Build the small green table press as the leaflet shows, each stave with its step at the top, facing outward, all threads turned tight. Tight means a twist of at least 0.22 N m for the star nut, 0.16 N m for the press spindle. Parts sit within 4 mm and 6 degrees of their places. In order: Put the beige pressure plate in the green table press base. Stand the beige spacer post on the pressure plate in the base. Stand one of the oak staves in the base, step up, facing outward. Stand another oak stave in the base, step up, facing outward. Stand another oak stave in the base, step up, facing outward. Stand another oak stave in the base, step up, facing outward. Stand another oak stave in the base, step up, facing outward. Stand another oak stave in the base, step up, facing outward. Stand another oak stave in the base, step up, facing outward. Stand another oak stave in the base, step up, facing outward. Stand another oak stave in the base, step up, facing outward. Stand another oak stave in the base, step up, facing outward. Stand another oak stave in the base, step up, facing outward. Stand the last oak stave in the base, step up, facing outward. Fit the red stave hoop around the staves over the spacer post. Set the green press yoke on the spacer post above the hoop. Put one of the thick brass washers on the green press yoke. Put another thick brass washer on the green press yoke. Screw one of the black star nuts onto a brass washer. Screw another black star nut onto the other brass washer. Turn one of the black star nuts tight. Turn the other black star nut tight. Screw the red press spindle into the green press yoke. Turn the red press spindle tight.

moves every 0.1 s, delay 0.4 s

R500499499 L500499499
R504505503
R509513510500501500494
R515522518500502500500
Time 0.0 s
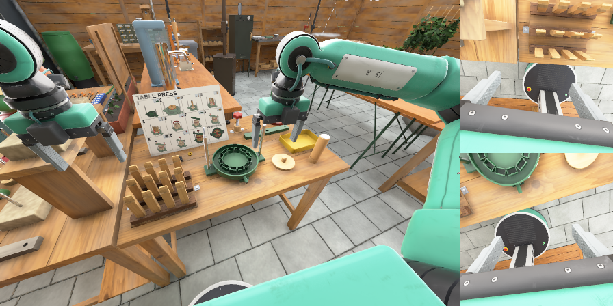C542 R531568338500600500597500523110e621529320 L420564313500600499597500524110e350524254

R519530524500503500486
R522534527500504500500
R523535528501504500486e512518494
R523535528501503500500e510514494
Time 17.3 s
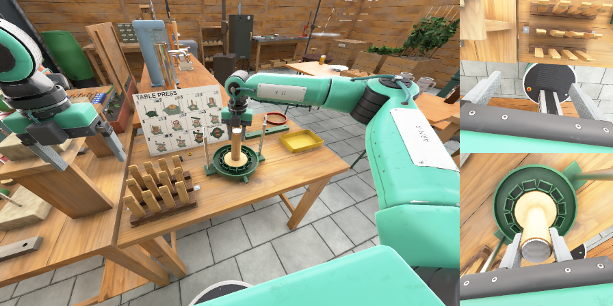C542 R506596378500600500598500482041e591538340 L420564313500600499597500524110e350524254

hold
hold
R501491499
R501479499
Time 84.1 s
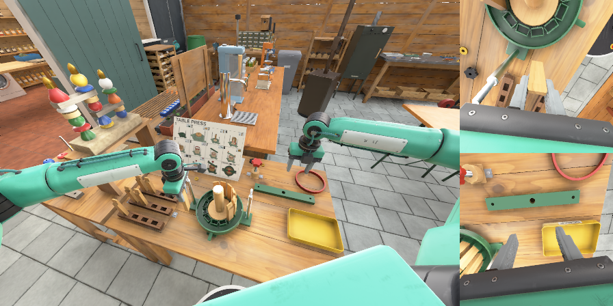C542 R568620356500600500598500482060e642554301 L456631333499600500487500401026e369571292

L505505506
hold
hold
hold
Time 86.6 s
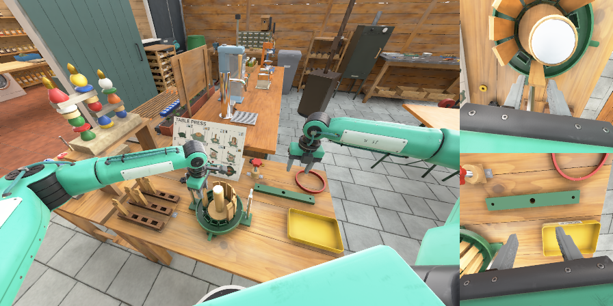C542 R568620356500600500598500482060e642554301 L470638342500600500472500404036e385575303

L452493485500500500497
L450498495
L450502504
L450506510
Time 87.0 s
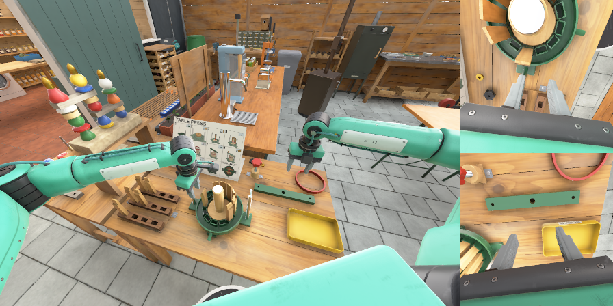C542 R568620356500600500598500482060e642554301 L462630336501600500472500404036e376571298

L450507512e480496476
L451508513
L451508512501500501497
L451509509
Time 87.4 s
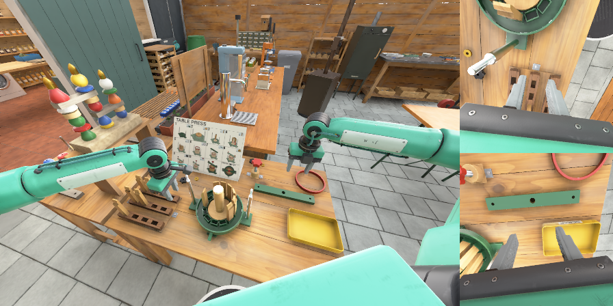C542 R568620356500600500598500482060e643554301 L441629334501600500472500404033e362569285

L452509509
L455508510
L463507510
L475505508
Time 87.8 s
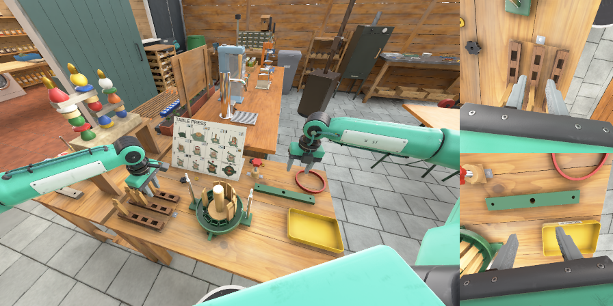C542 R568620356500600500598500482060e643554301 L420633339500600500472500404030e353568274

L486503505
hold
hold
hold
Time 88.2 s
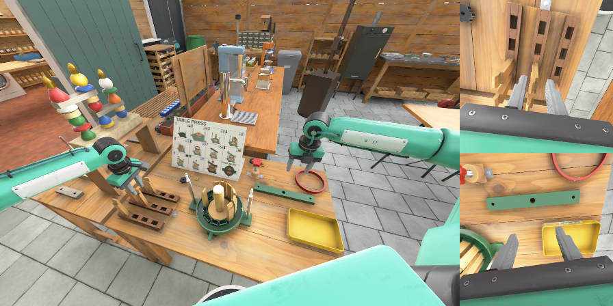C542 R568620356500600500598500482060e643554301 L401637344500600500472500404030e349569267

L500499499
L500501499
L500511499
L499522499e503505504
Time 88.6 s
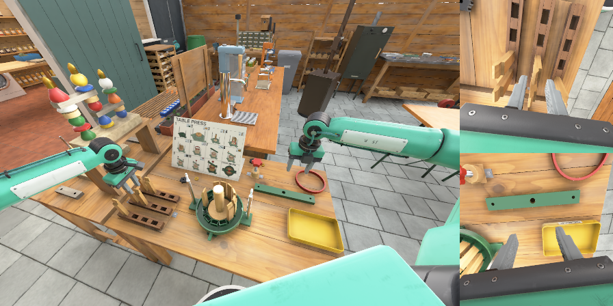C542 R568620356500600500598500482060e643554301 L397638345500600500472500404030e349569266

L499525499e503508503
L499521499e503509503
L500513499
L500505499
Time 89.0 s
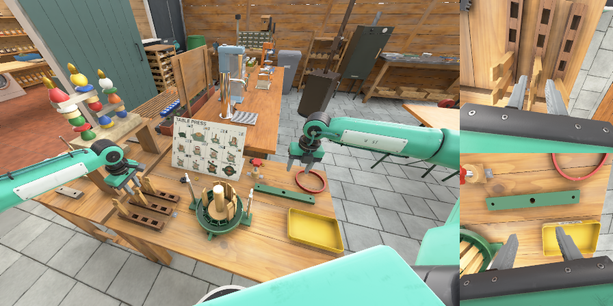C542 R568620356500600500598500482060e643554301 L398641345500600500472500404030e349570266

hold
hold
L499499499500500500477
hold
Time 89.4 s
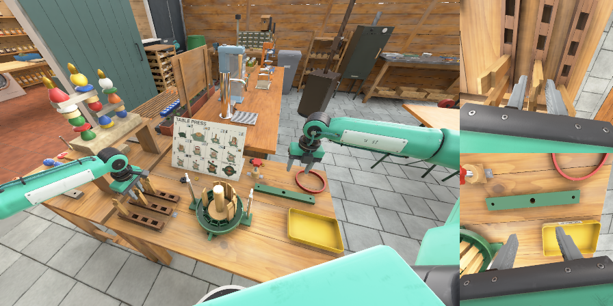C542 R568620356500600500598500482060e643554301 L397649345500600500472500404030e350573267

hold
L500499499
hold
hold
L500497499
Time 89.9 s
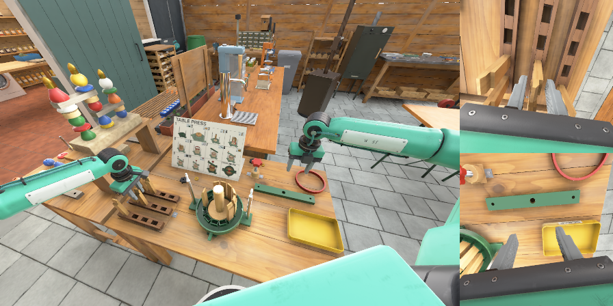C542 R568620356500600500598500482060e643554301 L397649345500600500472500404030e350573267

L500487499
L501477499
L507477496500499500500
L515483493500497500500
